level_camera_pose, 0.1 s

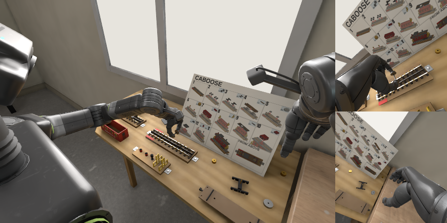R 265 288 286, 0 100 0, 64 0 77, 62, tips 15 9 124, 21 85 126, 4 86 125, -12 86 122, -28 88 109. L 15 490 567, 0 100 1, -64 1 -77, 22, tips 15 -20 124, 15 -69 125, 7 -45 62, -10 -43 56, -22 -42 51. Base. Camera 586, -2 56 82, 100 3 0
R566572322500600500564500577062t500500500i500500500m500500500r500500500l500500500 L504623392500600501436501423022t500500500i500500500m500500500r500500500l500500500 B500500500

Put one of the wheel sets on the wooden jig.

L511626384501600501436502423007t500489498i501511498r500501500
